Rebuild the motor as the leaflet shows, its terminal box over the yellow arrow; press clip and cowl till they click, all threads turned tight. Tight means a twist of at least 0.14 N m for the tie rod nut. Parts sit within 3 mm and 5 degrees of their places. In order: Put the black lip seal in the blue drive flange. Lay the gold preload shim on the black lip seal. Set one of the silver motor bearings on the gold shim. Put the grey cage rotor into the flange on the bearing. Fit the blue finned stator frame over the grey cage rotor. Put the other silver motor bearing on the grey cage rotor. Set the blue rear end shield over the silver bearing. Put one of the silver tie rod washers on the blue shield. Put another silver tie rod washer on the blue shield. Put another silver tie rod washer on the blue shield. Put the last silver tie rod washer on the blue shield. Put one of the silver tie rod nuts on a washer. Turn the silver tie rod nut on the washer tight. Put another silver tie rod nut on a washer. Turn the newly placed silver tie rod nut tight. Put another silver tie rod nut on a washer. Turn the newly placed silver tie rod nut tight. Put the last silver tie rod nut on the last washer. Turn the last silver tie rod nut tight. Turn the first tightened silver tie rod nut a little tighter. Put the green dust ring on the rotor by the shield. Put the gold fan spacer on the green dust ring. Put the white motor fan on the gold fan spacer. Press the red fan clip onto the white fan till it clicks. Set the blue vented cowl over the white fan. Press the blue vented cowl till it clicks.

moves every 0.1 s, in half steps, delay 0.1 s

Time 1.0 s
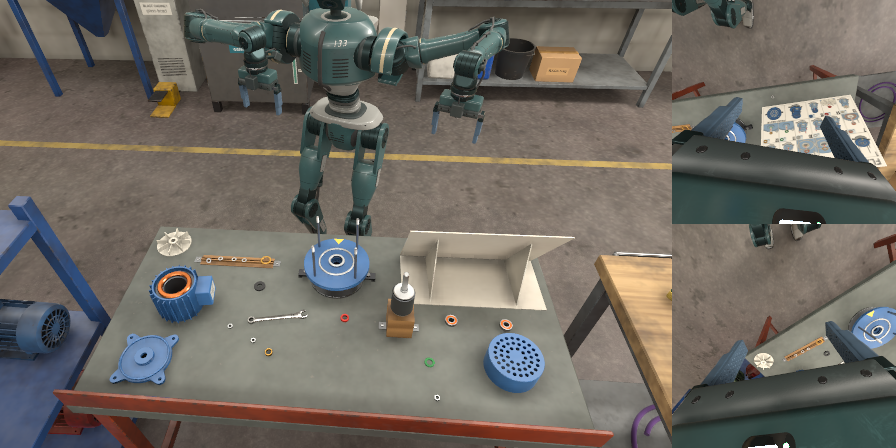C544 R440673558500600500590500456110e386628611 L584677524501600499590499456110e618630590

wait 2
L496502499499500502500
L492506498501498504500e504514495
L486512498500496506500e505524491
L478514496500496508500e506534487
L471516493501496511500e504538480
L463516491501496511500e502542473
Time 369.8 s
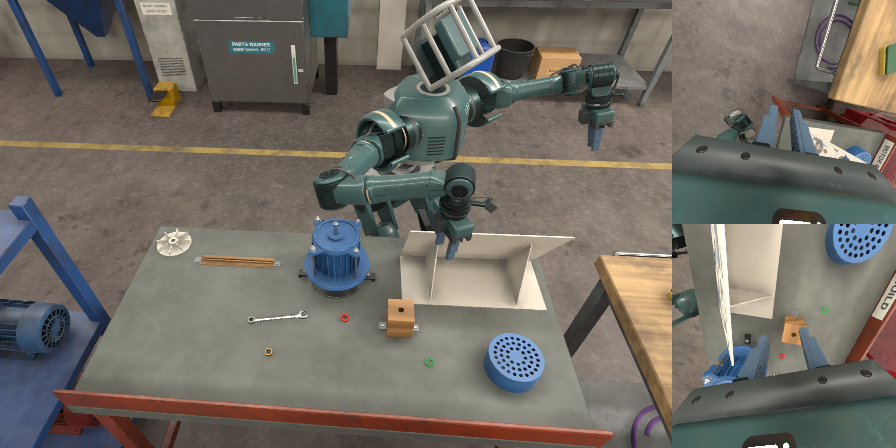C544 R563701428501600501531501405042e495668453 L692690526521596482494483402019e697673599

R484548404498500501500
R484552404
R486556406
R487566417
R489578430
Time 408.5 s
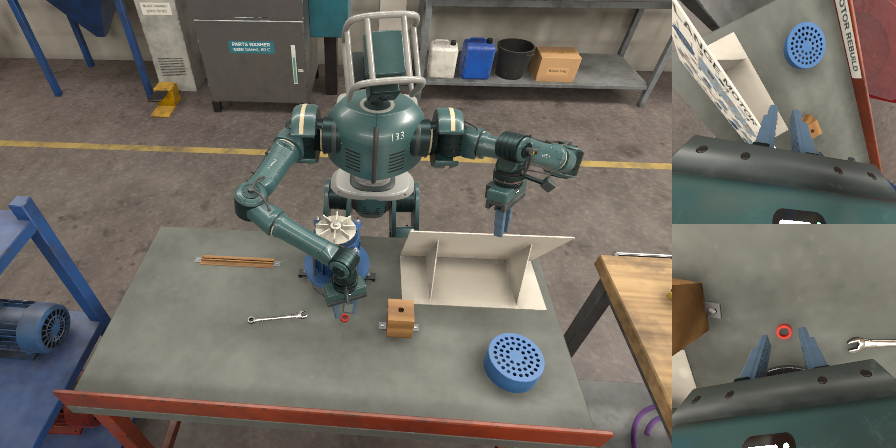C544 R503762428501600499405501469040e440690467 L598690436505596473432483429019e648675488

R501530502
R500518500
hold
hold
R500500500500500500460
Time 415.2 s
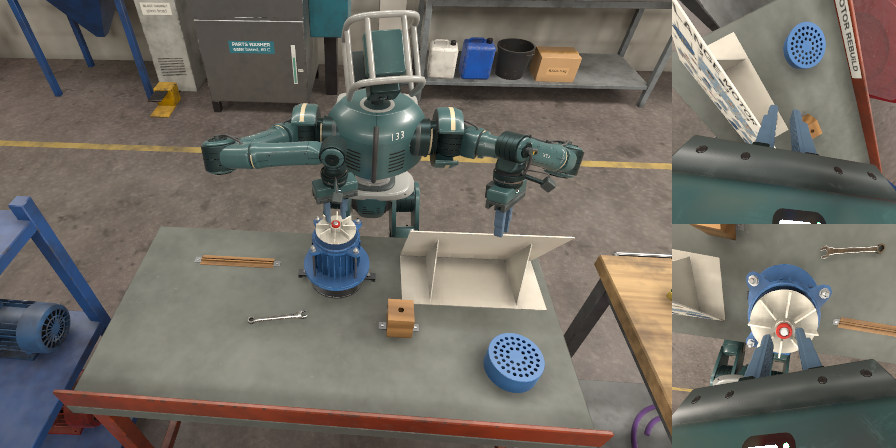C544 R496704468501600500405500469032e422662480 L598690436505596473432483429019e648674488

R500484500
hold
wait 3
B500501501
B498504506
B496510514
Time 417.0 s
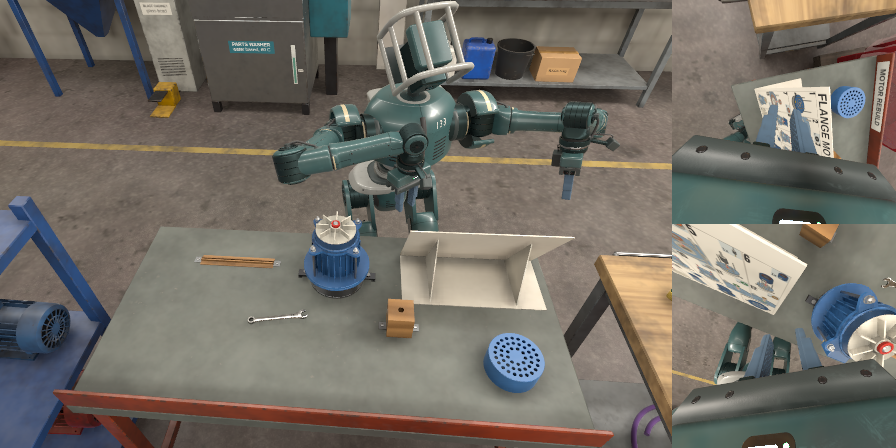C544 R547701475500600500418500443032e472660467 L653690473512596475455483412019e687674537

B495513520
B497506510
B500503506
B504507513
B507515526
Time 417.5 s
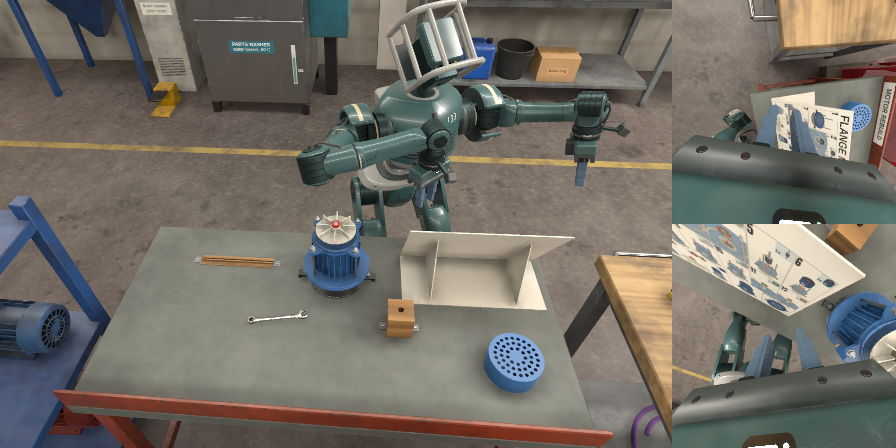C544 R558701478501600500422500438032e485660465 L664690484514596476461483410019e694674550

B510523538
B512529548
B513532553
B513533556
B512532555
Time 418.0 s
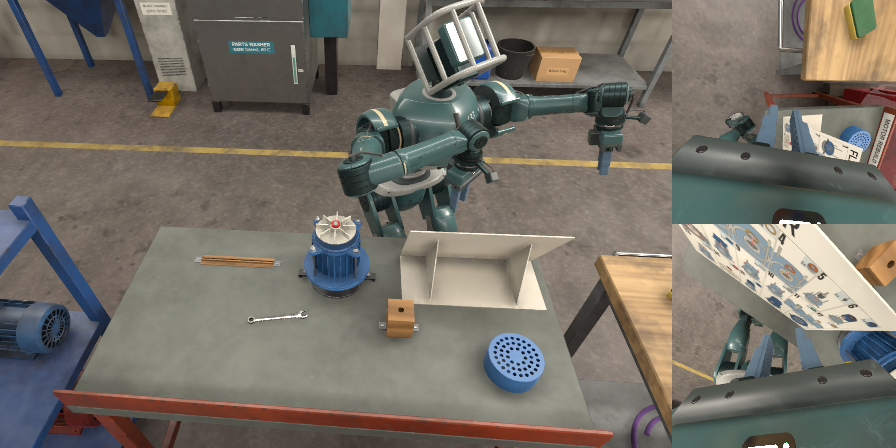C544 R585701477501600500432500427032e514660453 L689690499517596478475483405019e708674569

B511529551
B510525543
B508520534
B505512522
B502504509
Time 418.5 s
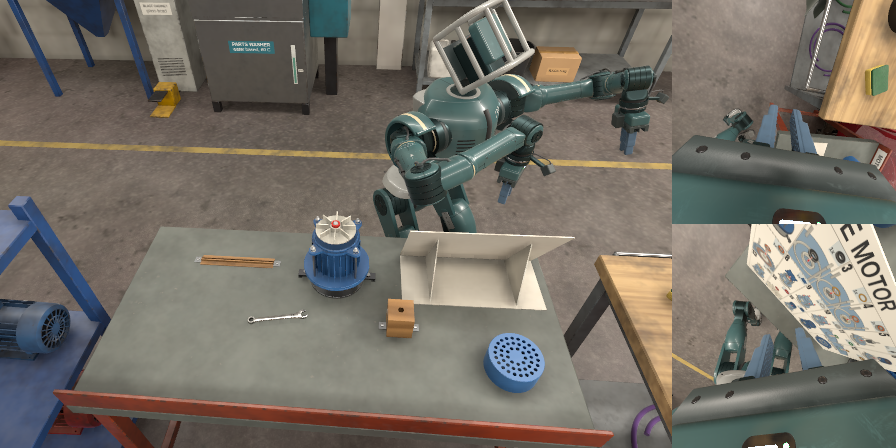C544 R616701483500600500446500416032e551660446 L715690522521596482493483402019e721674595

hold
hold
hold
hold
hold
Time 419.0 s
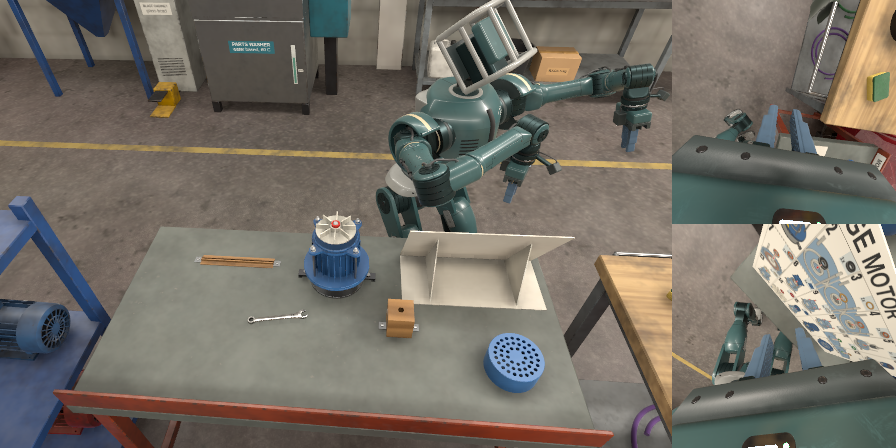C544 R618701483501600500447500415032e553660446 L716690524521596482494483402019e721674597

hold
Re494486505
Re486462513
Re481444522
Re482442526
Re483442528
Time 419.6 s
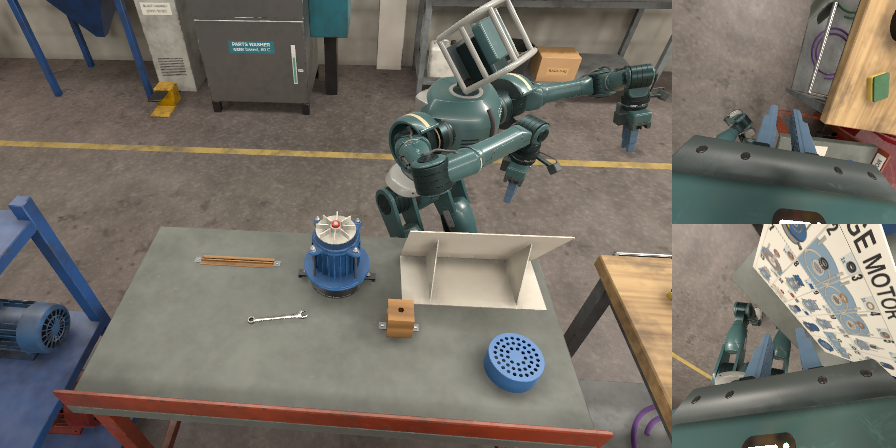C544 R618701483500600500448500415032e551653448 L716690524521596482494483402019e721674597

Re487444531
Re488444534
R501498502e491444539
Re492444541
Re494448542
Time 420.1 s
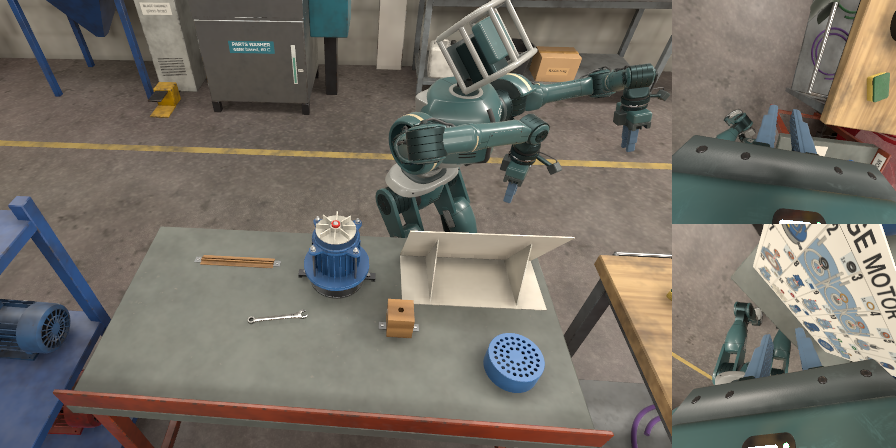C544 R618701483500600500447500415032e548637457 L716690524521596482494483402019e721674597

Re496460534
R500500500
hold
hold
hold
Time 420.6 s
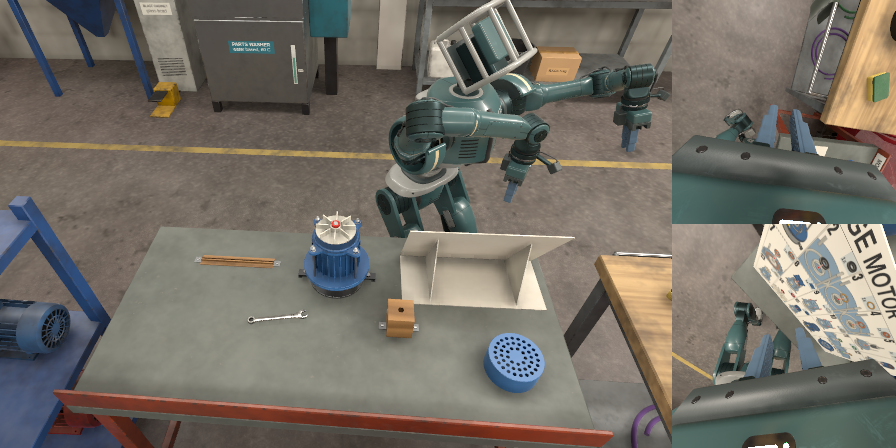C544 R618701483500600500447500415032e547629464 L716690524521596482494483402019e721674597

R500466492501506498500
R502436478501516498500e478486517
R504440449501540496500e478486517
R509462419502566494540e482500503
R512490401502578492540e489520482
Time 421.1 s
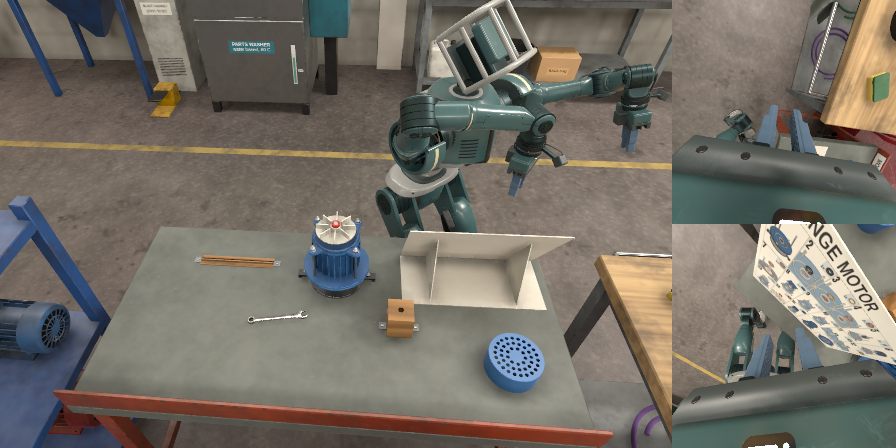C544 R619691478502600500435502424032e543627467 L716690524521596482494483402019e721674597

R512512395503584490540e493528473
R512522395505586491540e497534468
R511522397507584492540e502532471
R512522395507582492539e507536471
R512522395509582492500e509542469
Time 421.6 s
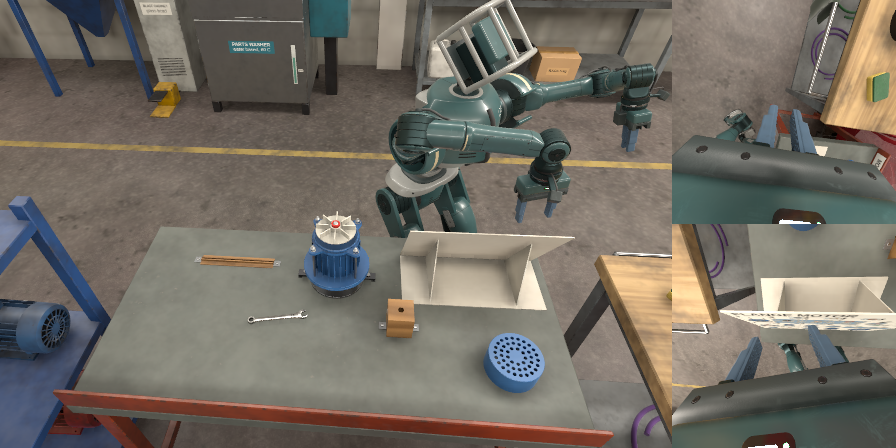C544 R623693449511599500401511494070e542634460 L716690524521596482494483402019e721674597

R510522395511584491500e515540471
R511522397511584491500e519532477
R511522397511584491500e524536476
R512522395514584489500
R512524395515582490500
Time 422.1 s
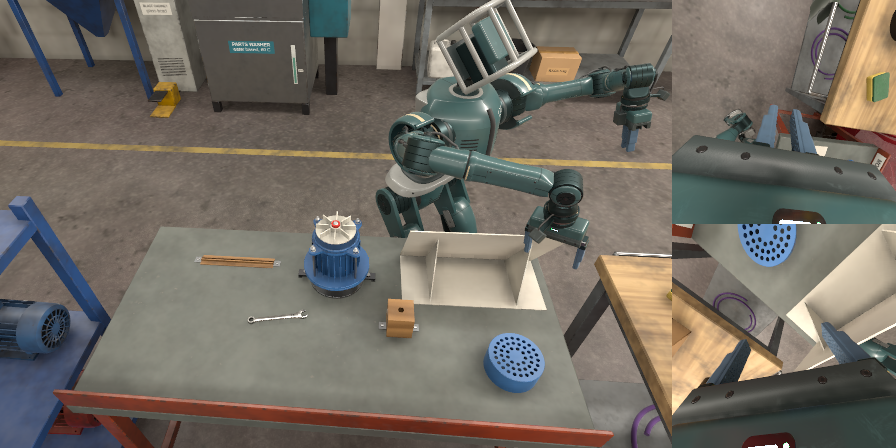C544 R627699421519598499428514568100e547645452 L716690524521596482494483402019e721674597

R513528398515580490500
R512542408515574490500
R511558420515562492500e549558481
R509574440510546495500e539562482
R507586462507530496500
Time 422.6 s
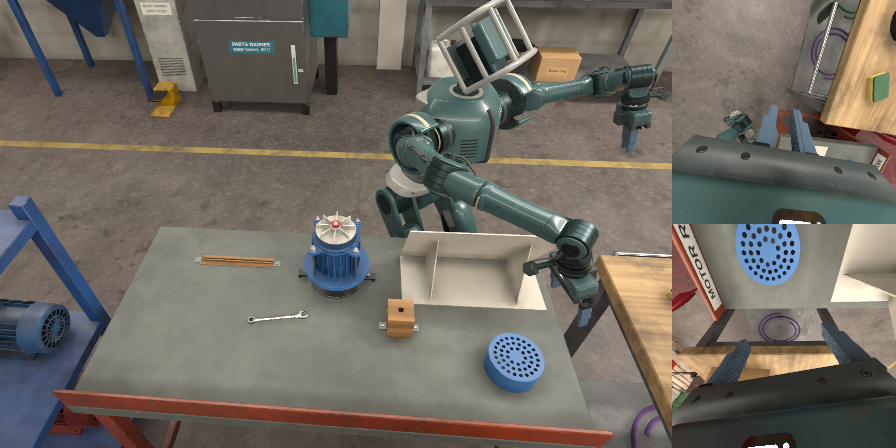C544 R630709394526596499491504600100e561657447 L716690524521596482494483402019e721674597

R506590481503516497500
R504596493
R501596498
R500592500
R500578500
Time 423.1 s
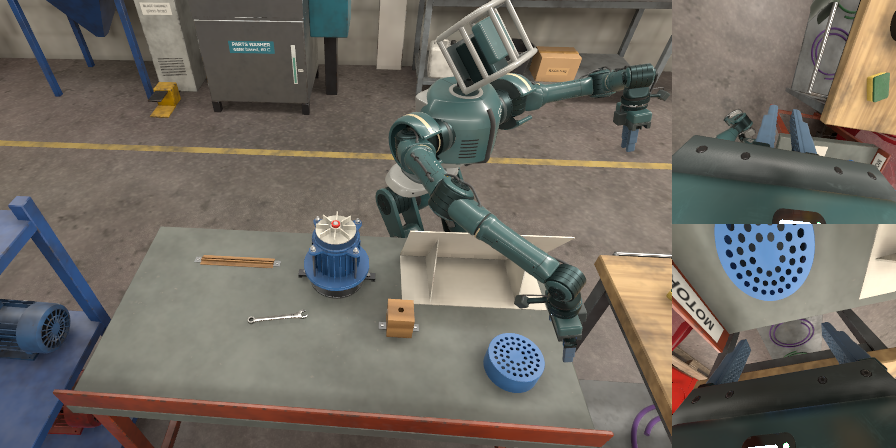C544 R631735389528596498507500600100e564671444 L716690524521596482494483402019e721674597

R502560501
R502532501
hold
hold
hold
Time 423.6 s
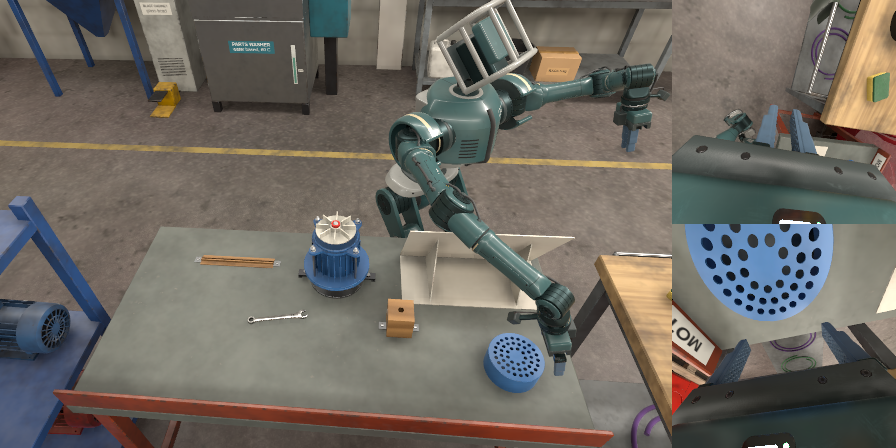C544 R631748389528596498507500600100e566678444 L716690524521596482494483402019e721674597

hold
R498520499
R496540499
R498550499
R500550500500502500500
R496546501
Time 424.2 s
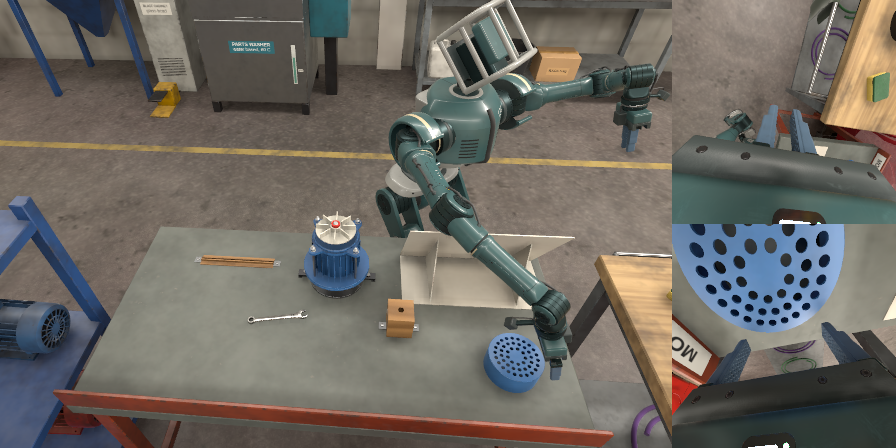C544 R631755389528596498507500600100e567682444 L716690524521596482494483402019e721674597

R491536502
R483520501
R475506501499500502500
R470498502
R465500504501498502500
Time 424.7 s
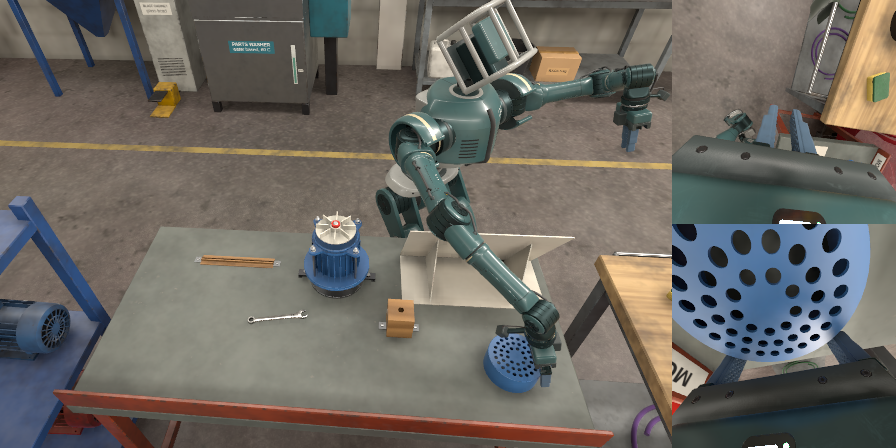C544 R627763389528596498507500600100e565685443 L716690524521596482494483402019e721674597

R450502506
R438500507501498502500
R433502507501498504500
R438500507501496504500
R438500507501496502500
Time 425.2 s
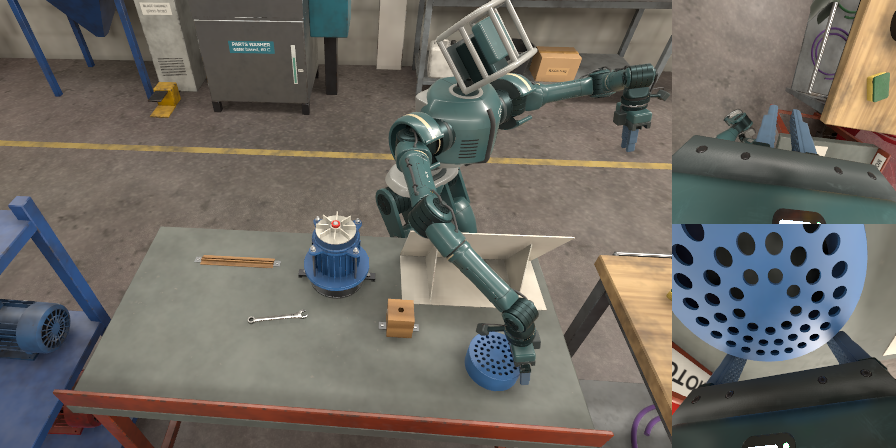C544 R614763390525597499506500600100e552681442 L716690524521596482494483402019e721674597

R435500508501494502500
R438500507501494504500
R438500507499492504500
R436500506499492504500
R436500504501492502500
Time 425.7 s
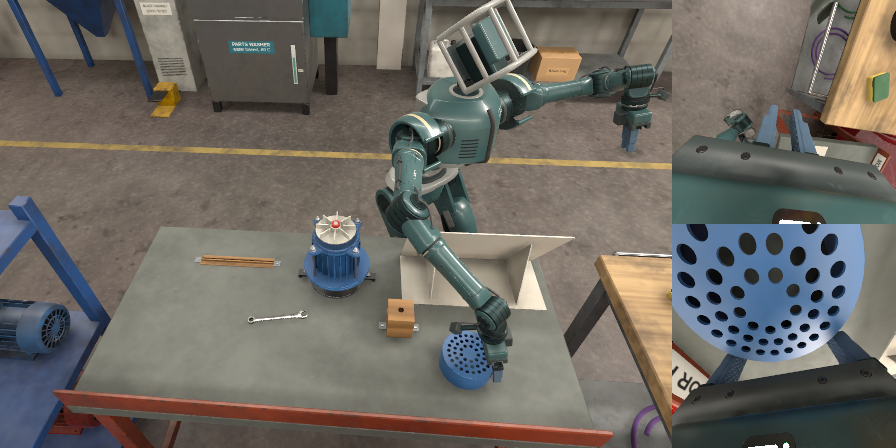C544 R596763392522598500500500600100e538679444 L716690524521596482494483402019e721674597

R437500502501494502500e453512511
R438500498501494504500e454518514
R436502498501496504500e461512513
R437502496499498504500e465504513
R437500494e469498512
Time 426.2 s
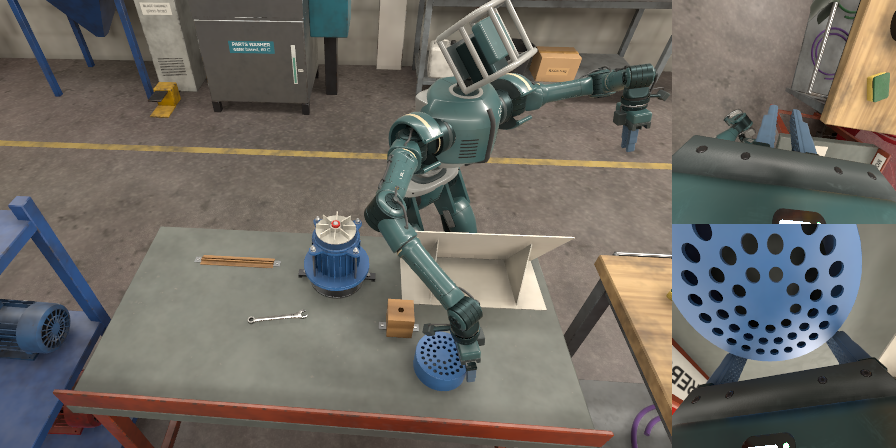C544 R579763392519598501494500600100e525681447 L716690524521596482494483402019e721674597

R437500494501500504500
R438500492501504504500
R436500492501506504500
R437500494499506502500
R437500494499508502500
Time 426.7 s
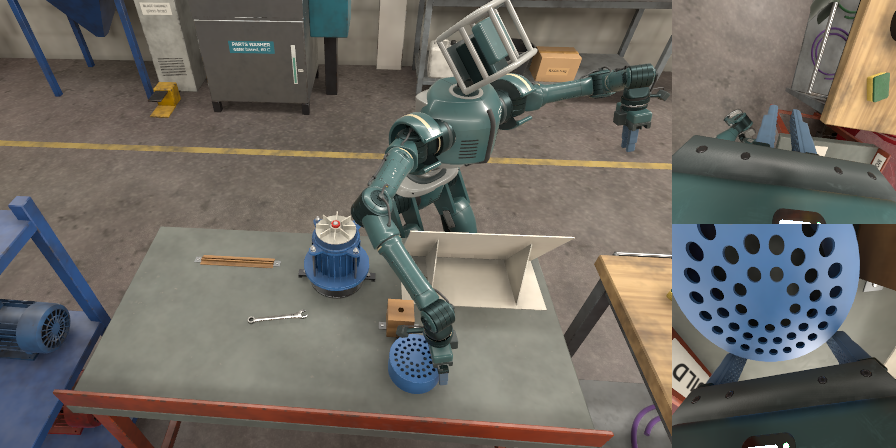C544 R561763389516599501496500600100e518681450 L716690524521596482494483402019e721675597

R437500496501508504500
R436500498501508504500
R438500498499508504500
R437500500499508504500
R435500500501506504500
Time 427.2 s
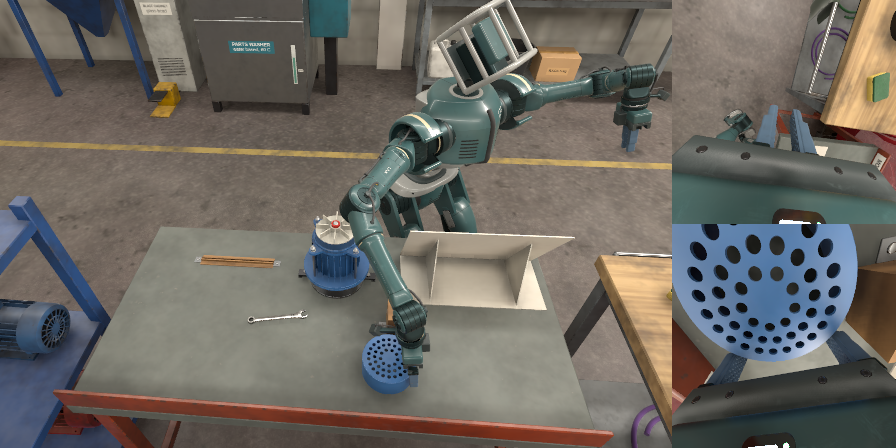C544 R544763388513599499503500600100e510682454 L716690524521596482494483402019e721675597

R435500500501506502500
R439500503501506502500
R436500504499506504500
R437500502499508504500
R437500502501508504500
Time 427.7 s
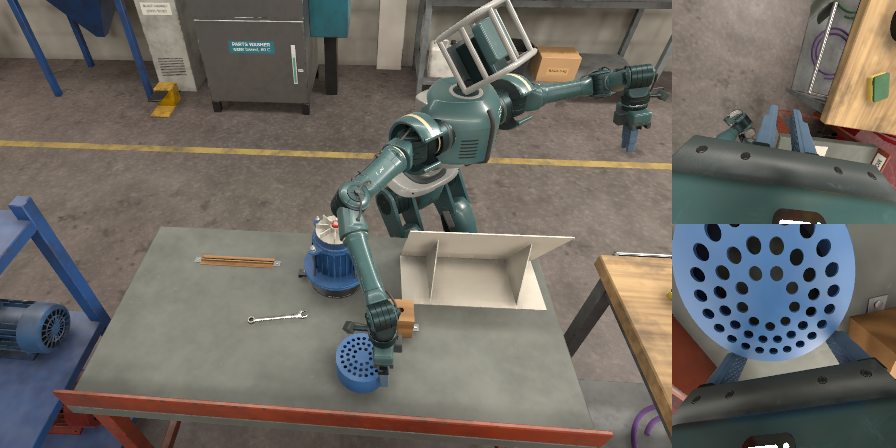C544 R526762388509600499509500600100e505683458 L716690524521596482494483402019e721675597

R439502503501510504500
R436500504501512502500
R436500504501512502500
R439500503499514504500
R438500505501516504500
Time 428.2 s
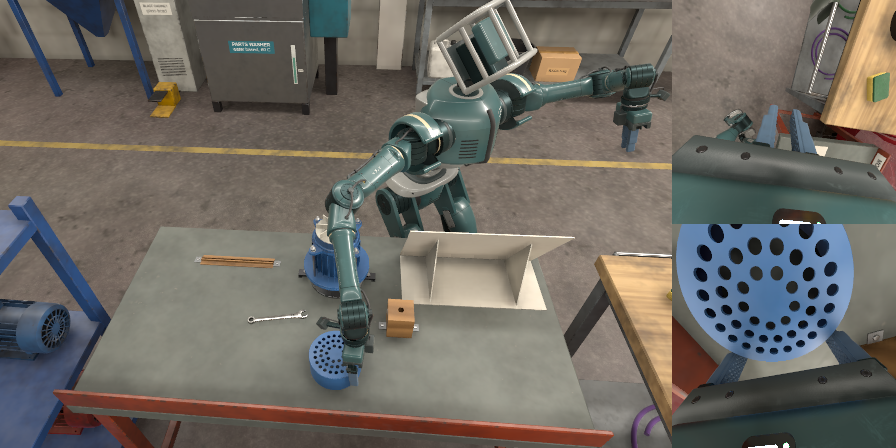C544 R509763389506600499519500598100e501684461 L716690524521596482494483402019e721675597

R437500509501516502500
R436500511501516502500
R438500513501516504500
R439500517501514504500
R442500520501512504500
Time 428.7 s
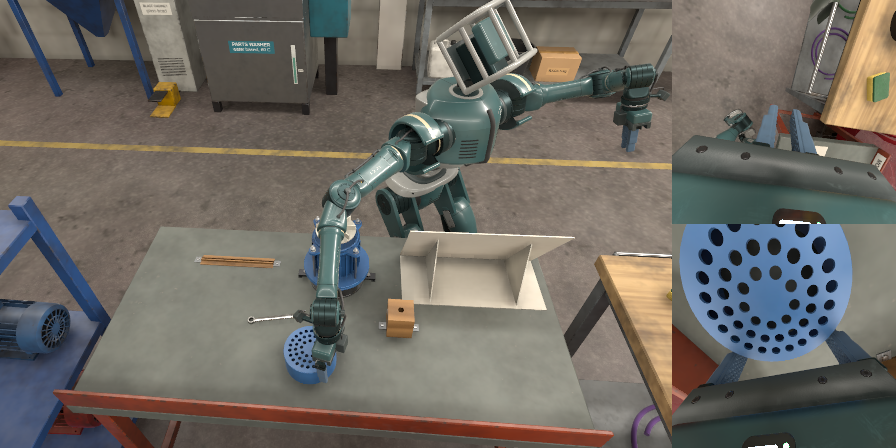C544 R491763391503600499534500594100e499685463 L716690524521596482494483402019e721675597

R443500523501510502500
R447498524501506502500
R466492517501504502500
R490486507
R500490500
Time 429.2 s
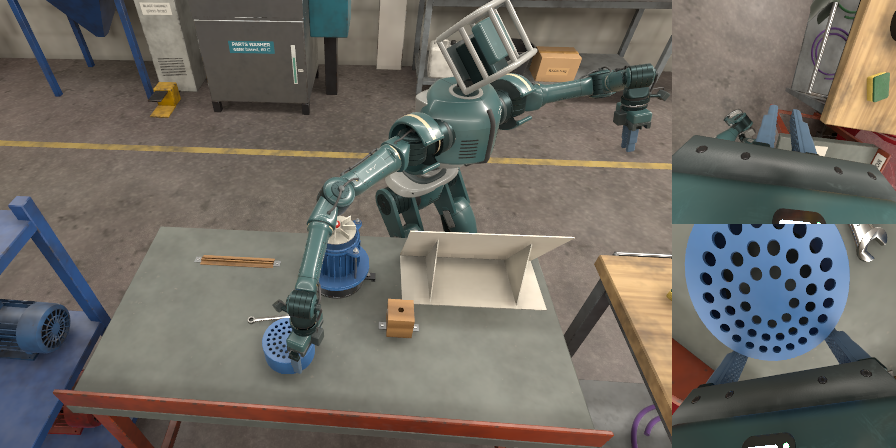C544 R477762396500600500542500591100e496685466 L716690524521596482494483402019e721675597

hold
hold
hold
R500470500
R504438501500498500500
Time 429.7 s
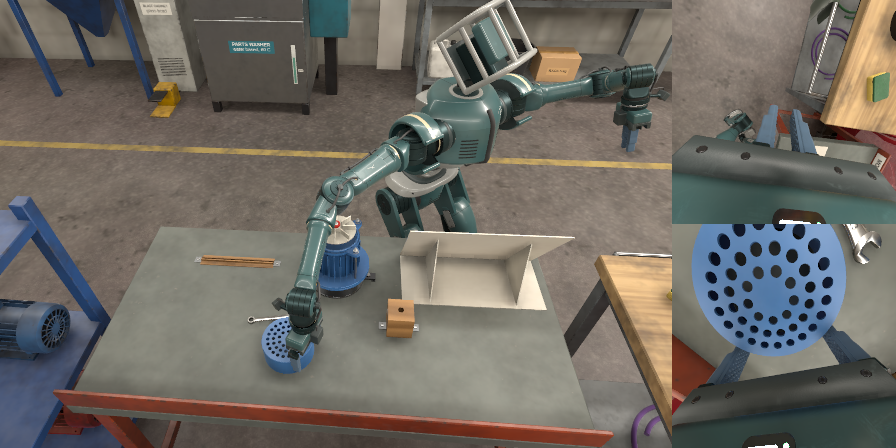C544 R477761396500600500542500591100e495685467 L716690524521596482494483402019e721675597

R523422507498490499500
R544422513498478499500
R565434519496466499500
R584446525494456498460
R592452529494452498500
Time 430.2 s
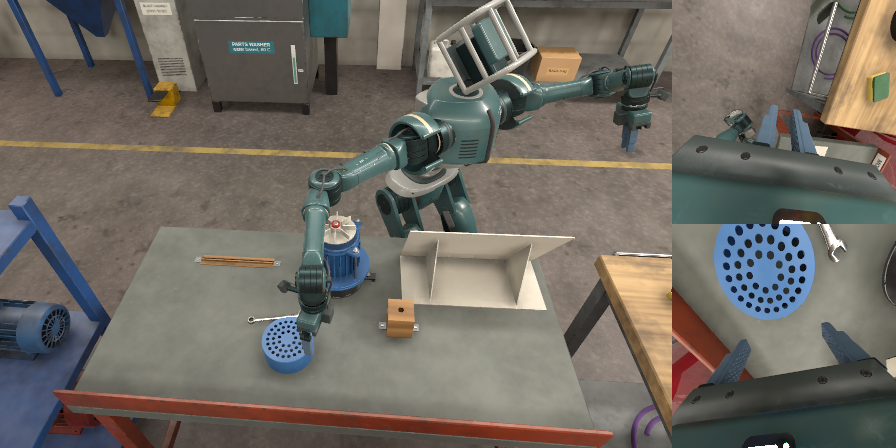C544 R486741399500600498527502596100e488685476 L716690524521596482494483402019e721675597

R593454530494450498500
R595456530494450498500e494510513
R596458528494452500500e498512506
R596456528494452500500e500502500
R593456530494452500500e505496491
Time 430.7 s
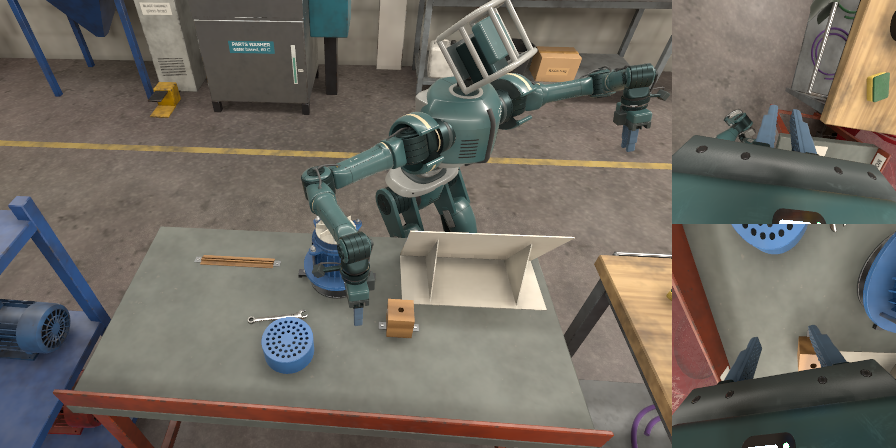C544 R511728407502600491481509598062e484688482 L716690524521596482494483402019e721674597

R593456530494450500500
R592456527493452502500
R594456528493452502500
R594456528493452504500
R592456529493454504500
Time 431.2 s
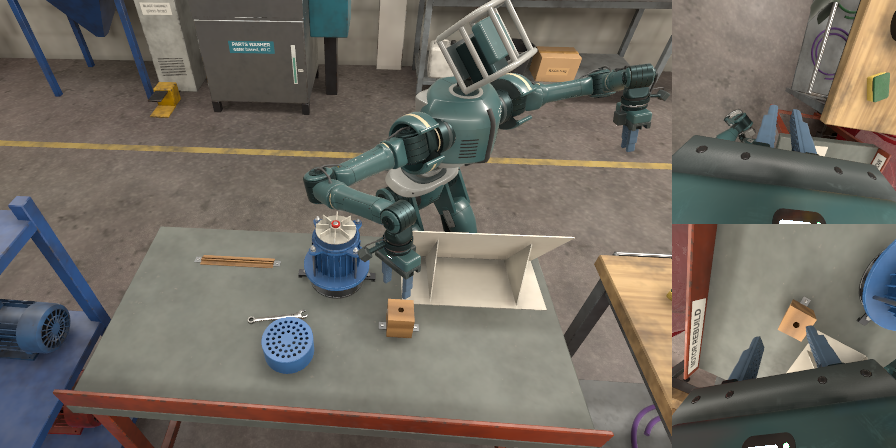C544 R537716416505599486439515578060e487685478 L716690524521596482494483402019e721674597

R592456527493454504500
R592454527493452504500
R592454527490452505500
R592456529490454505500
R592456529492454506500
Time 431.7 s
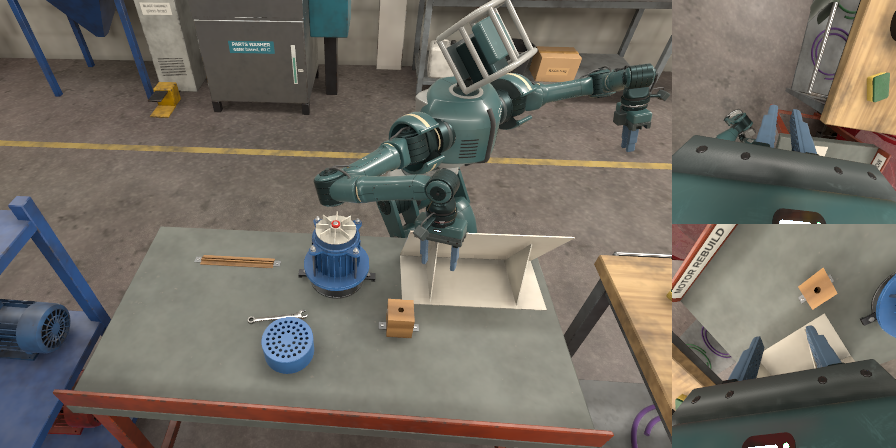C544 R562703424508598480410516541060e495678467 L716690524521596482494483402019e721674597

R590454526490454507500e554454459
R588456526490456507500e559450463
R573464521492464506500e552460472
R554474516494472505500
R527486508
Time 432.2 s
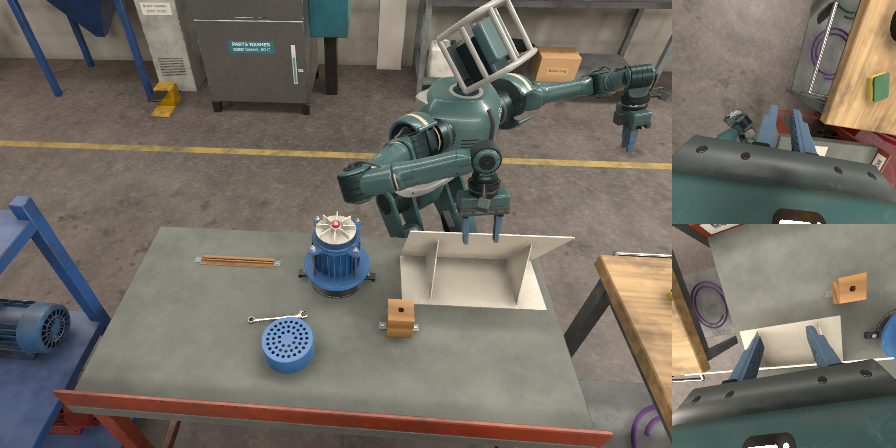C544 R586691432510596475401510500060e511666456 L716690524521596482494483402019e721674597

R508496502500496500500
hold
hold
hold
hold
B499499499
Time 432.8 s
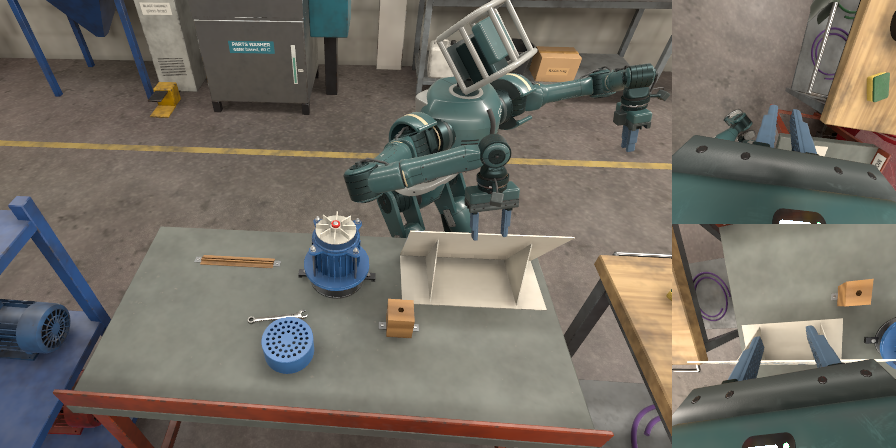C544 R590690433511596475401509493060e513665455 L716690524521596482494483402019e721674597

B497495495
B493490490
B489484486
B486479481
B484476477
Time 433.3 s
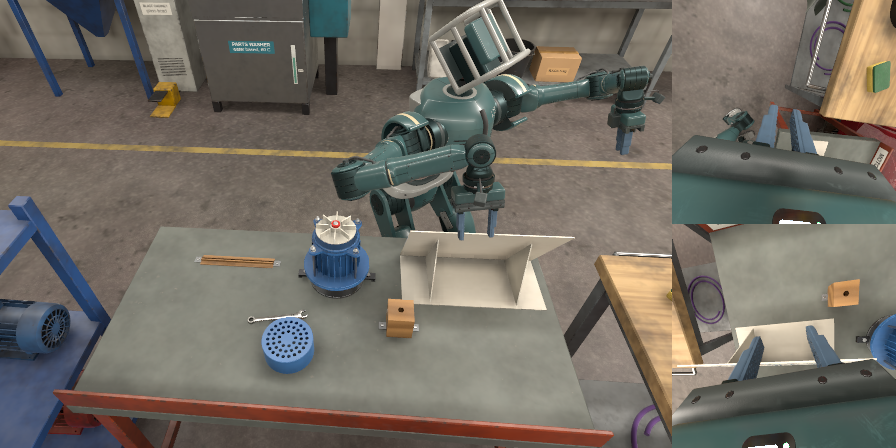C544 R579690433510596474400509497060e506665457 L709690520520596481491483402019e717674593

B481473473
B479469471
B477467468
B476466467
B475465466
